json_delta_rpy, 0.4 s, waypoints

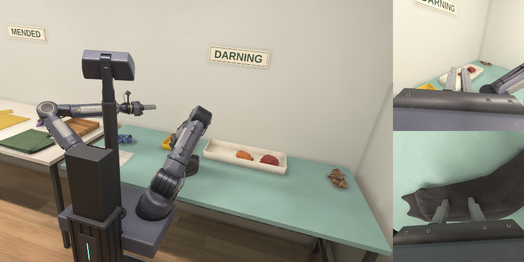R 441 -113 21, 0 0 -100, 77 -64 0, 41. L 482 60 397, 64 -77 0, -77 -64 0, 9. Base. Camera -791 -537 861, 89 23 -40, 28 -96 8

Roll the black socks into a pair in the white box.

{"right": {"position": {"x": -0.3, "y": 0.0, "z": -5.1}}, "left": {"position": {"x": -0.1, "y": -0.9, "z": 0.1}, "rotation": {"roll": 0.2, "pitch": -0.4, "yaw": 0.0}, "grip": 0.09}, "base": {"forward": 0.0, "left": -0.1, "turn_left": 0.0}}
